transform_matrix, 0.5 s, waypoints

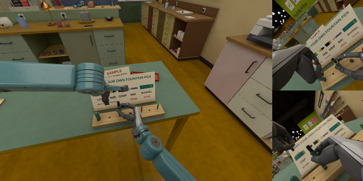R 491 36 81, 52 85 -10, 86 -51 10, 10, tips 17 36 125, 22 62 127, 5 60 129. L 491 86 149, 0 0 -100, -99 -16 0, 1, tips 18 -35 106, 19 -57 108, 6 -44 65. Base. Head -6 43. Camera 146 -8 520, 73 -7 -68, -10 -99 0
right matrix: -0.036 0.855 0.517 0.491 0.135 -0.508 0.851 0.036 0.990 0.100 -0.097 0.081; gripper: 0.010; thumb: 0.017 0.036 0.125; index: 0.022 0.062 0.127; middle: 0.005 0.060 0.129
left matrix: 0.165 -0.986 -0.001 0.491 -0.986 -0.165 0.000 0.086 -0.001 0.001 -1.000 0.149; gripper: 0.001; thumb: 0.018 -0.035 0.106; index: 0.019 -0.057 0.108; middle: 0.006 -0.044 0.065
base: 0.000 0.000 0.000
head: -0.101 0.751

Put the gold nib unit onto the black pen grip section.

right matrix: -0.035 0.856 0.516 0.491 0.135 -0.508 0.851 0.036 0.990 0.099 -0.098 0.081; gripper: 0.000; thumb: 0.016 0.050 0.120; index: 0.021 0.056 0.125; middle: 0.005 0.052 0.126
left matrix: 0.499 -0.867 -0.011 0.495 -0.867 -0.499 0.003 0.049 -0.008 0.008 -1.000 0.144; gripper: 0.000; thumb: 0.018 -0.037 0.105; index: 0.019 -0.054 0.106; middle: 0.006 -0.044 0.066
